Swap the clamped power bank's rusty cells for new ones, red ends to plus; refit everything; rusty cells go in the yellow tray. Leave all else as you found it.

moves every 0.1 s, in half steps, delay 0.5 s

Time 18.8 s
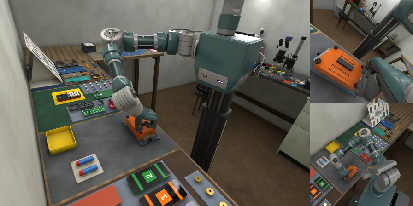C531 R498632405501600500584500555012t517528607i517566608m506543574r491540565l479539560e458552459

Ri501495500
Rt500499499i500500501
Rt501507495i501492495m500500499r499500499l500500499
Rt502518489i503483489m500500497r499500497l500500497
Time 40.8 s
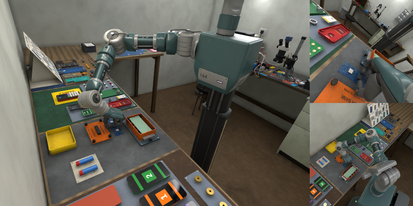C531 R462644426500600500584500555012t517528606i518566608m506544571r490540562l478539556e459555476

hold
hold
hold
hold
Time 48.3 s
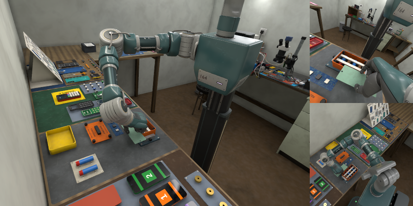C531 R486630394487596526584497554022t515522624i515572625m506544567r490542559l479540553e462551439

R504528501t500502500i500497500m500500499l500500499
R504520501r500500501l500499500
Rt500501500i500499500m500500503l501499502
Rt499498500i500502500m500500506r500497504l500499503
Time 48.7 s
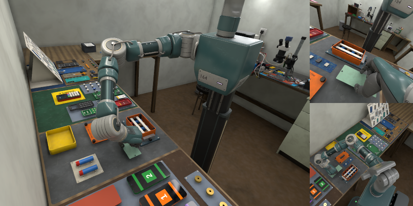C531 R484640389487596526584497554022t515522624i515572625m506544566r490542558l478541553e465558431

Rt499496500i500504500m500500506r500496505l501499506
Rt499495501i500504500m500500506r500499506
Rm500499505l501499504
Rt498494501r500501503l500500502
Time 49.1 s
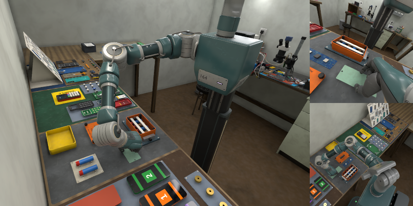C531 R484643389486596526584498554021t516522624i515572626m506544565r490543558l478541553e466560430

Rt498493501m500500501l500500501
Rt498493500
R502500502t498500500i500496500
R502490502t499508500i500491500
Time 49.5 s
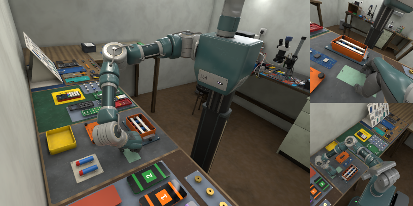C531 R484643389486596525584498555024t516521624i515576626m506544573r490540565l479539559e466560430

R502474500t499511500i500487500
R503448503t500504499i500495499
R506430512500500498500t502518495i503481494m500500498r500500498l500500498
R508438535497500495500t500503500i500497500m499500500r499500500l500499500
R513460558494500488500t500499501m500500501r500500501
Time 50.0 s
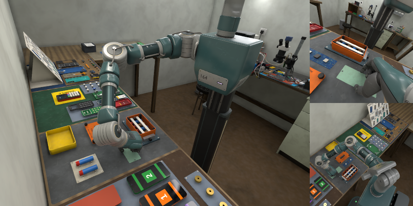C531 R484643389486596525584498555021t515522624i515572626m506544574r490540566l479539560e466560430

R518480584491502484500t500502500i500499500m500500501r500500501l501500500
R521490599488502479500t502521492i504479491m500500497r500500497l501501498
R523492608488502479500t500498501i500502501m499500500r500501500l500501500
R525494606488502479500m500500501r500500501l500500501
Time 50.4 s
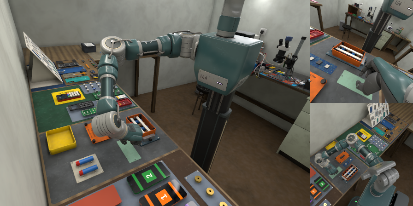C531 R485631392487596525584497555000t516537622i517556623m506544573r490540565l478539559e463553436

R524496602490502479500
R520500591492504482500
R514512565495502487500i499501500e508502572
R510526537498502491500
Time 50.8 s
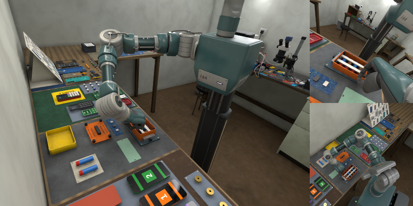C531 R488629411500599517583490554000t516541622i518553623m506544573r490540565l479539558e458552458

R505538513499500496500
R503540503t500504500i501497500
R502534500t500506500i501495500
R504524501i501495500
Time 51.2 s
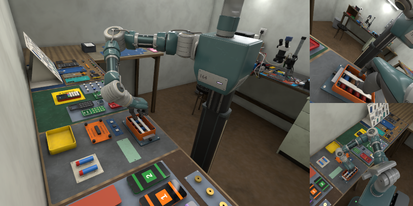C531 R493629429513599510583484554006t515532624i516562626m506544574r490540566l479539560e459553479

R502512500t500505500i500499500
Rt501516494i503482493m500500499r500500499l500500499
Rt503531484i506467482m500500497r500500497l500500497
Rt505542473i509456470l501500497
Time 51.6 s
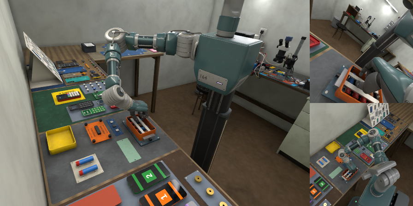C531 R493637431515598510582482554002t515535625i516560626m506544574r490540566l479539560e459556479

Rt505541475i509457471m500500497r500500497
Rm500500497r500500497l501501498
Rm500500497l501501498
Rt506539476i510456470m500500497r500500497l500500498
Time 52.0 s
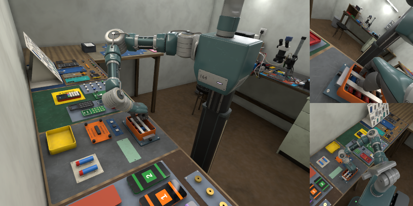C531 R493638431515598509582483554000t516538624i517558626m506544573r490540565l478539558e459556479

Rm500500497l500500498
Rm500500497r500501497l500500498
hold
R504492499m500500497r500501498l500501498
R504486499
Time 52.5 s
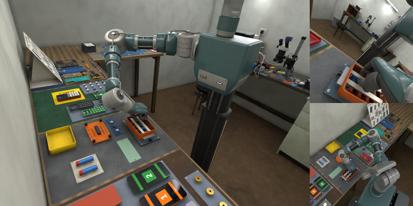C531 R493638431515598509582483554000t516539623i516559626m506544568r490540560l479540554e459556479

R504482499
R504482501m500501499r499501499l500501499
R502490500
hold
Rt505538477r500501499
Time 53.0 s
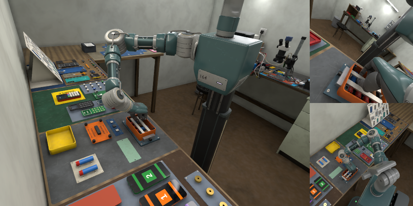C531 R493637431515598510582482554000t516539623i516559626m507544564r490541557l478541552e459556479

hold
R502496500t505536480i509458474
R502484500t504529485i507464480m500500499r500501500
R502474498t503523490i506469485
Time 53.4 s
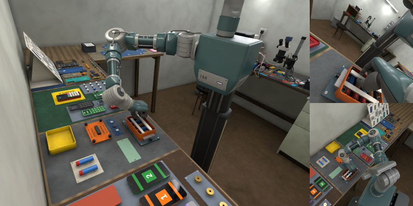C531 R493635431515598509582483554000t516540623i516559626m507545563r490542556l478542551e459555480

R496472491t503520492i505473488
R486480482500500502500t503518493i504477490
R466492459499498504500t503518493i504480492
R446502440500496508500t503517494i504481493e491492439
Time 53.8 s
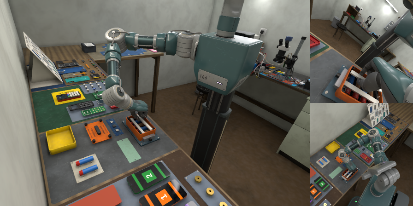C531 R493633431515598509582483554000t515539623i516559626m507545563r490543556l478542551e459555480

R431506423500496510500t503516494i501482493
R426506418500496510500t505515495i496484493
R426506418498494510500t507514495
R426508420497494512500i500485494
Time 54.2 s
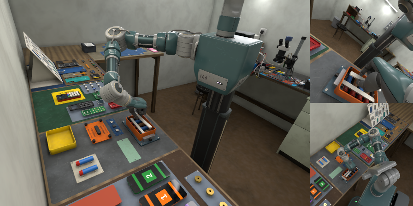C531 R489630427513599509582484554000t514537624i518557626m507545562r490543556l478542551e459553478

R432514427498496510500i502486495
R442522438498496510500
R464530461t501515495
R486530482
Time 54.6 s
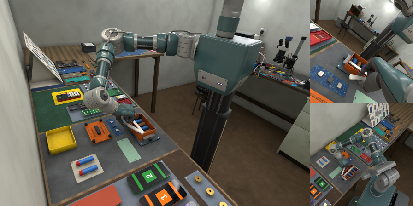C531 R474631410507599509581489557000t514535624i516557625m507545562r490543556l478542551e458553461

R500520498
hold
hold
R502500500
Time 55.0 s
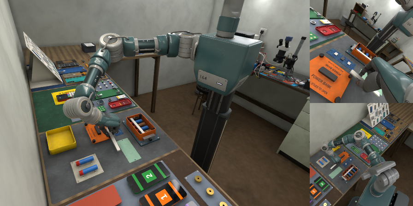C531 R461636397502600508580494559001t517536624i516557626m507545562r490543556l478542551e460556447

R502502500
R502512500500498500500
R504522501500496500500
R504526501
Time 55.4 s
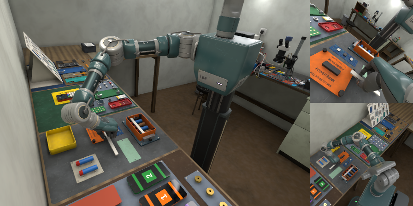C531 R461638397501600508580494560001t517536624i516557626m507545562r490543556l478542551e460558446

R504522499t501511497i502489496
Rt500504499i500496499
Rt500499500i500501500
R502500500i500501500
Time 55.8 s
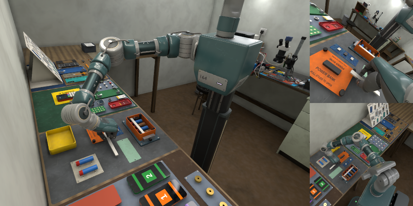C531 R461641397501600508579494561001t517536624i516557626m507545562r490543556l478542551e461559445

Rt500498500i500501500
R502500500t500497500i500501500
Rt499494500i499505499m500500502r500499501l500499501
Rt498493500m500497504r500500503
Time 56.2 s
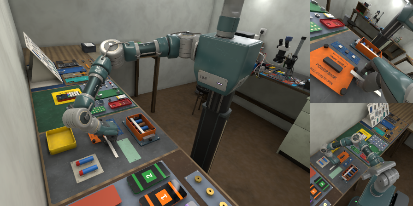C531 R461643397501600508579494561002t517535625i516559626m507545562r490543556l478542551e461561444

Rt498493500m500500505r500498506l500499504
R502498500i500501500m500498505r500499503l501499503
R502486500t498495501i500499500m500500507r500497504l501499506
R504468501t499500501i500498500m499500507r500499505l501499506
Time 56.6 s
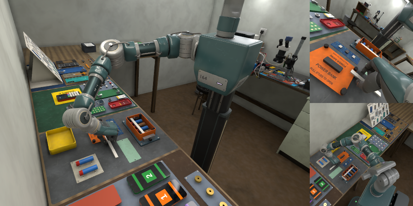C531 R461643397501600508579494561005t517533624i516561626m507545563r490543556l478541551e461561444

R507444504t500505499i500496499l500499504
R515430514500500502500t502519495i503484495m500501500r500501500l501500500e491454531
R535442537495502503500t500503500i500499500m500500501r500500501l501500500
R554464560492504506500t501510497i501492497m500500499r500500499l500500499
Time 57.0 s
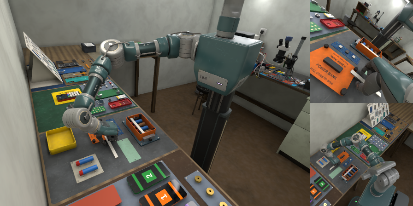C531 R461643397501600508579494561012t515527624i515565625m507543570r490541561l478540555e461560445

R570482580490506506500t499494502i498507502m500500501r500500501l500500501
R578488588488508508500i499506502r500500501
R580494588488508508500
R577496583488506508500t500497501
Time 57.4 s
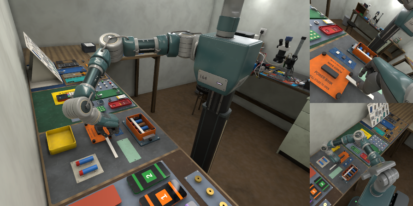C531 R464631400500600506579496561000t516538622i517555623m506544573r490540565l479539559e459552452

R562504563493504505500
R542516542495502503500
R520534519e503508515
R508546508t500504500i500498500e499508496
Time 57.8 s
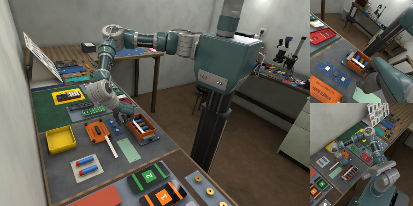C531 R478628417494600498582506557005t515533624i516561625m506544574r490540566l479539560e458549475

R504540501t500506500i500496500e498514489
R502528500t500506500i500496500e499514494
R504514501t500501500i500495500e500508500
Rt501509497i501493498e500498502
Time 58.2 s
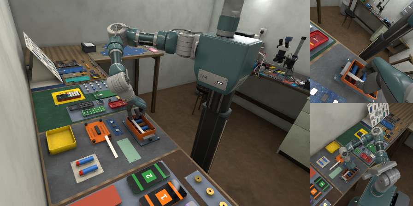C531 R487632427491599494583511555006t515532624i516562625m506544574r490540566l479539560e460550485

Rt503525489i504478490m500500497r500500498l500500498
Rt505539479i507467480r500500497
Rt506542476i507464477m500500497r500500497l501500497
Rm500500497r500500497
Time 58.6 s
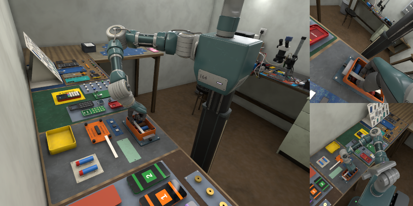C531 R487638427491599494583511555002t515534625i516559626m506544574r490540566l479539560e460553483

Ri507463477m500500497r500500497l501501497
R506496501500500500500t506540477m500500497r500500497
Rm500500497r500500497l500500498
R506496501m500500497r500501497l500500498
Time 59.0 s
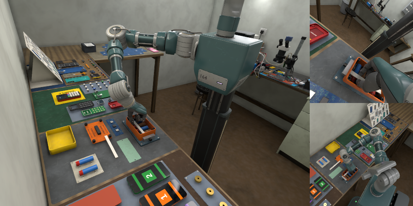C531 R487639427491599494583511555000t515537624i516557625m506544571r490540563l479539557e460552483

Rt504531485i505471484r500500498
Rt501511496i501489496m500500501r500500501l500500501
Rt500499500i500501500m500500502
R504498501i500501500
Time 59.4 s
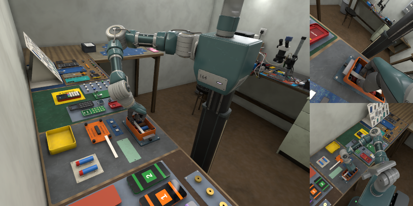C531 R487639427491599494583511554000t515537624i516557625m506544567r490540560l479540554e460552483

Rt500500499i500502500
Rt501500499i500502500
Rt501499500i500503500
Ri500502500
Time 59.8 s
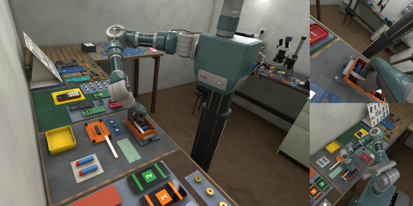C531 R487638427491599494583511554001t515535624i516557625m506544567r490540559l479540554e460552483

hold
Rt500499499
Rt501500500i499499500m500500507r500500506l500499505
R500498498t500500501i500496500
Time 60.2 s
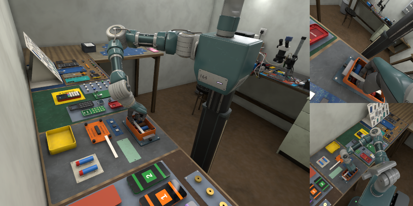C531 R487638427491599494583511555004t515533624i516560625m506544568r490540560l479540554e460552483

R500496498t500499500
Rt500499500i500496500
Rt501508498i501494498
Rt502524491i504478490m500500497r500500498l500501498
Rt505537482i507466480r500500497l501500497
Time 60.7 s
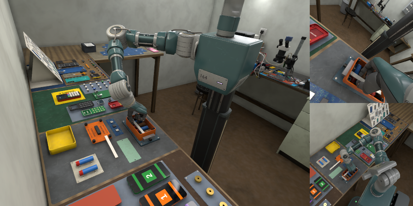C531 R487638427491599494583511555004t515533624i516560625m507544573r491540564l479539558e460552483

Rt505540478i508463476m500500497l501501497
R504498501i508463476m500500497r500500497l501501497
Rm500500497r500500497
Rm500500497l500500498
Rm500500497r499500497l500500498
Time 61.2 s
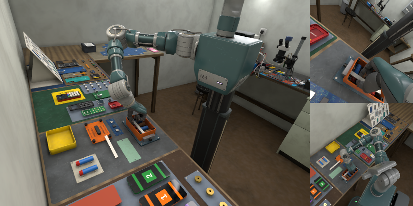C531 R487638427491599494583511555000t515536624i516557625m507544573r490540564l478539558e460552483

hold
Rm500500497r500501497l500501498
hold
Rm500500497l500501498
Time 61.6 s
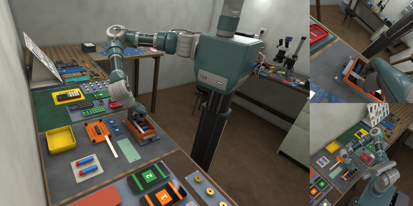C531 R487638427491599494583511555000t515536624i516556625m507544569r491540561l479540555e460552483

Rr499501499
hold
hold
Rt502522492i503480491
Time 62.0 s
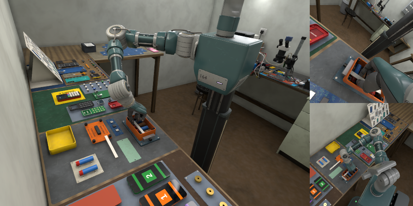C531 R487638427491599494583511555000t515536624i516556625m507544566r490541557l479541552e460552483

Rt500501500i500499500r501500500
R503498503t500499500i498501500
Rt498499499i496502499
Rt499499499i499502499
Rt500499500i499502500
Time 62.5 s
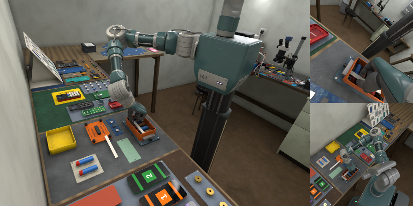C531 R487638426491599494583511554000t517535624i521557625m507544564r490542556l478542551e460552483

hold
Rt500499500i499500500
Ri499497500m499499511r499499510l501498509
R502500500
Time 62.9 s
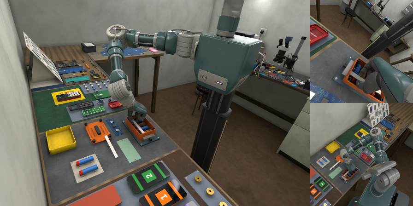C531 R487638427491599494583511554004t515532624i517559625m507544564r491542556l478542551e460552484

Ri500497500m500500508
R502502498i500496500r500500502
hold
Rt501507499i501494498
R500500500t502523492i504480490m500500497r500500497l500500498
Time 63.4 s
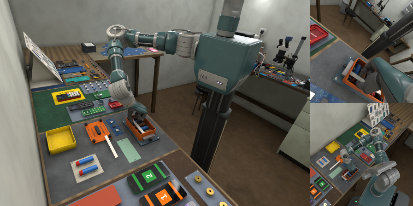C531 R487638427491599494583511555004t515532624i516559625m506543570r490540562l479540556e460552484

Rt504536482i507467480
Rt505539479i508464476m500500497r500500497l500500497
Ri508463476m500500497r500500497
Rm500500497r500500497l501501498
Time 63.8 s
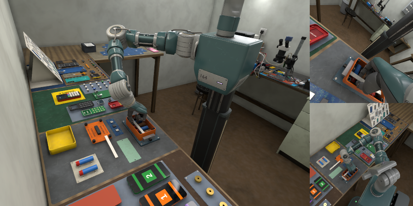C531 R487638427491599494583511555003t515532624i516556625m506543574r490540566l479539560e460552484

Rm500500497r500500497l501501498
Rm500500497r500500497l500501498
R502496500
R502490500m500500497r500501497l500500498
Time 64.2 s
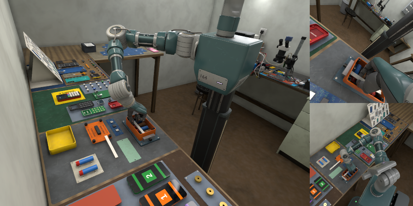C531 R487638427491599494583511555000t515535624i516555625m507544570r490540562l479540557e460552484

R502484500
R504478501m500500497l500501498
R504484501
Rm500501498r500501499l500501499
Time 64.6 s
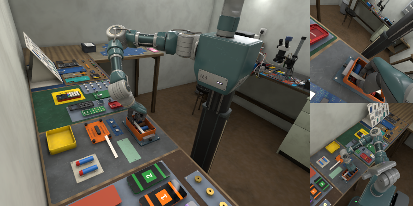C531 R487638427491599494583511555000t515535624i516555625m507544567r490540559l479541554e460552484

R502498498
hold
hold
hold
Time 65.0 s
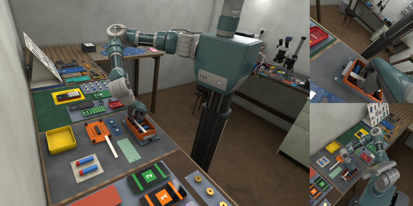C531 R487635427491599494583511555000t514536623i517555625m507544563r490541557l478542552e460551485

R504488501t507535482i507466479r499501499
R502478500t506528487i506472485l500500499
R497474495t505524490i504476488
R489478487502502498500t504521492i504479491
R472488469505504497500t503518493i503481492
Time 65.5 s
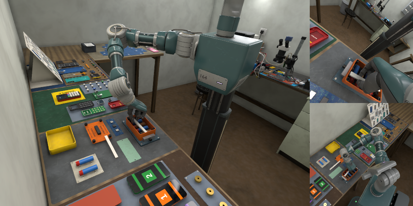C531 R487635427491599494583511555000t514536623i517555625m507545562r490542556l478542551e460551485

R454498451507504497500t503516494i503483493
R441504435507504495500t503514495
R434504430507506495500t505512496
R431504427508506494500t506512496i499485493
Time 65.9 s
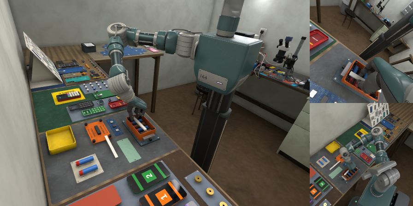C531 R486630426491599495583510554000t515535624i516556625m507545562r490543555l478542551e460550485

R431504427507506495500t506513496i500485494e498510409
R431506427507506495500t505513496i500486494e504510402
R432506429507506495500i501487495
R440514437505504495500t501513496
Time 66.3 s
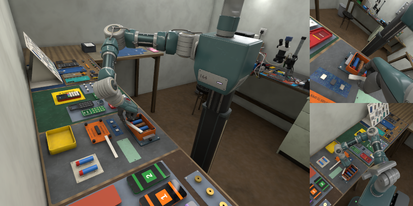C531 R474631414495600500586505552000t514535623i519556625m507545562r490543555l478542551e458551472

R454526451505504497500
R472530471
R488526489
R500516500
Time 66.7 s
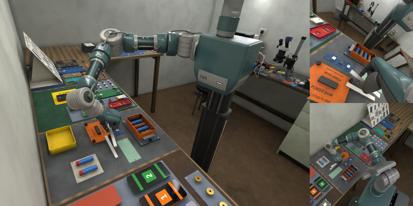C531 R460632399500600506588497548001t518534624i516556625m507545562r490543555l478542551e459553453

hold
hold
R502498500
hold
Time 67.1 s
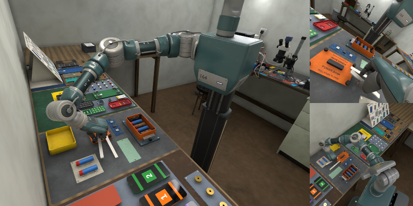C531 R453637392502600508589494546001t517534624i516556625m507545562r490543555l478542551e462559441

R504504501500496500500
R504510499500492500500t499513496
R506518499500490500500
R506520499500490500500
R506520501
R504514501t502510497i502490496
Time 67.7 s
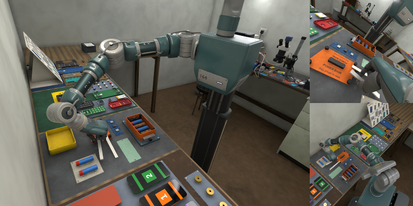C531 R453638393502600508588495547001t517534624i516556625m507545562r490543555l478542551e462559441

Rt501503499i501497499
Rt500499500i500501500
hold
Rt500498500i499501500
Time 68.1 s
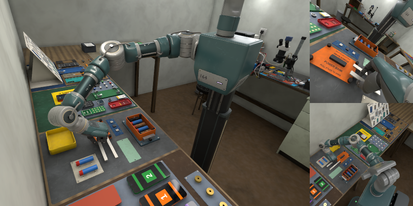C531 R453642392501600508585495552001t515534624i516556625m507545562r490543555l478542551e463562439

Rt500497500i499502500
Rt500496500i499503500
Ri500502500
Rt500497500
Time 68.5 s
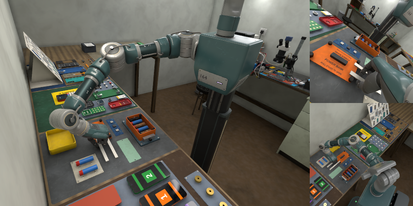C531 R453643392501600508585495552003t515533624i516558625m507545562r490543555l478542551e463562438

R502496500
R502486500
R504470501t500502501m499499512r501497511l501497509
R508448502t500504501
